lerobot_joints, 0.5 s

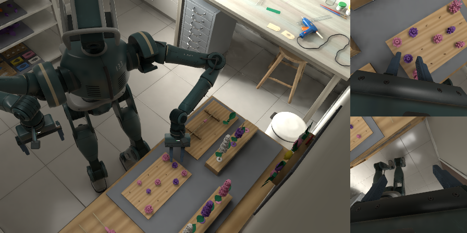R joints -1 122 30 117 -49 97 -141, 313 -314 385, 0 0 -100, 0 -100 0, 110. L joints 88 55 -109 121 -129 51 54, 465 160 89, 47 -25 -85, -47 -88 0, 36. Torso joints 376. Base. Camera 980 -279 1369, -46 35 -82, 51 85 8
{"right_j1.pos": -1.5, "right_j2.pos": 122.0, "right_j3.pos": 30.2, "right_j4.pos": 116.6, "right_j5.pos": -48.7, "right_j6.pos": 97.1, "right_j7.pos": -141.4, "right_grip.pos": 100, "left_j1.pos": 88.0, "left_j2.pos": 54.6, "left_j3.pos": -109.2, "left_j4.pos": 121.2, "left_j5.pos": -128.8, "left_j6.pos": 50.7, "left_j7.pos": 53.8, "left_grip.pos": 33, "t1.pos": 375.8, "forward.pos": 0.0, "left.pos": 0.0, "turn_left.pos": 0.0}

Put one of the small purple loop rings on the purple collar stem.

{"right_j1.pos": -1.5, "right_j2.pos": 122.0, "right_j3.pos": 30.1, "right_j4.pos": 116.6, "right_j5.pos": -48.8, "right_j6.pos": 97.1, "right_j7.pos": -141.4, "right_grip.pos": 100, "left_j1.pos": 87.3, "left_j2.pos": 53.7, "left_j3.pos": -108.9, "left_j4.pos": 120.8, "left_j5.pos": -129.6, "left_j6.pos": 50.9, "left_j7.pos": 54.7, "left_grip.pos": 33, "t1.pos": 375.8, "forward.pos": -0.2, "left.pos": 0.0, "turn_left.pos": 0.0}
